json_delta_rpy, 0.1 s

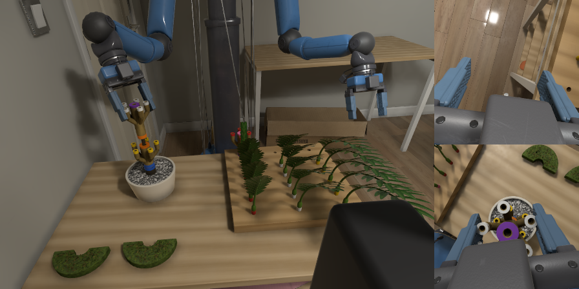R 629 -320 977, 43 30 -85, 59 -81 1, 70. L 554 383 855, 50 2 -87, 3 -100 0, 94. Base. Camera 1266 -165 1264, -84 6 -55, 11 99 -6

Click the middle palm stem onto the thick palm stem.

{"right": {"position": {"x": -0.1, "y": -0.8, "z": -4.9}, "grip": 0.63}}
